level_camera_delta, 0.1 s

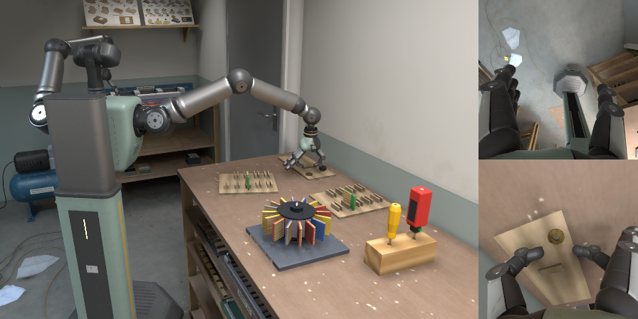R 301 635 1595, -1 100 0, -100 -1 -8, 41, tips 0 -31 129, 23 100 132, 0 28 130, -23 102 130. L -724 400 2071, 0 100 1, 99 0 -12, 126, tips 0 76 145, 23 -74 147, 0 -74 147, -23 -74 147. Base. Camera 678, 0 35 94, 100 1 0

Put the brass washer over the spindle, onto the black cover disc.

R504522495500500500501t500500500i500505495m500500500r500501499 L501500500 B500500500
